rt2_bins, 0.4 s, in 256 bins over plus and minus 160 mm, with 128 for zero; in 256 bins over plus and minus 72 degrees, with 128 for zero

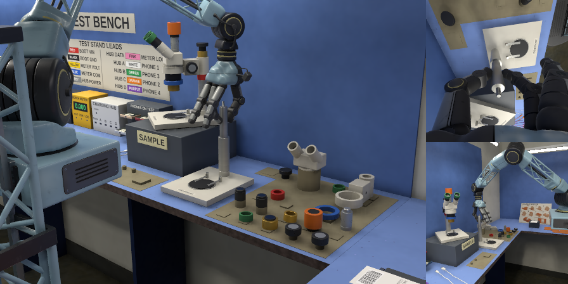R 755 17 216, -5 2 -100, -96 27 5, 17, tips 0 -21 175, 30 97 176, 0 19 177, -30 104 173. Base. Camera -526 -855 599, 78 56 -29, 58 -82 -2

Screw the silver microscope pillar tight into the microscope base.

0 128 128 128 128 128 128 222 128 117 132 128 128 128 128 145 135 128 125 129 128 128 128
